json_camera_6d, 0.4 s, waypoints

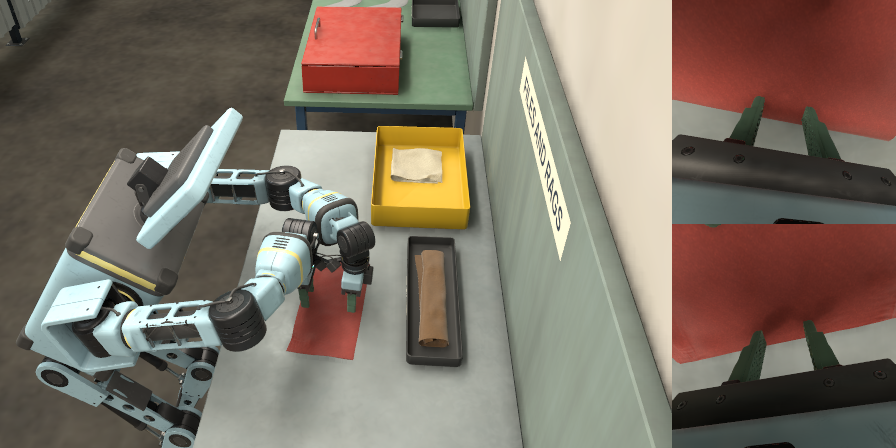R -73 182 1698, 6 76 64, -17 64 -75, 46. L 44 192 1684, -1 75 66, 17 -65 74, 46. Base. Camera 1276, -3 -76 -65
{"right": {"position": [-0.073, 0.182, 1.698], "rotation": [0.983, 0.063, -0.172, -0.172, 0.641, -0.748], "gripper": 0.046}, "left": {"position": [0.044, 0.192, 1.684], "rotation": [-0.986, -0.120, 0.118, 0.167, -0.646, 0.745], "gripper": 0.046}, "base": [0.000, 0.000, 0.000]}

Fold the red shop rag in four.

{"right": {"position": [-0.073, 0.193, 1.707], "rotation": [0.983, 0.063, -0.172, -0.172, 0.641, -0.748], "gripper": 0.046}, "left": {"position": [0.044, 0.202, 1.693], "rotation": [-0.986, -0.119, 0.118, 0.166, -0.646, 0.745], "gripper": 0.046}, "base": [0.000, 0.000, 0.000]}
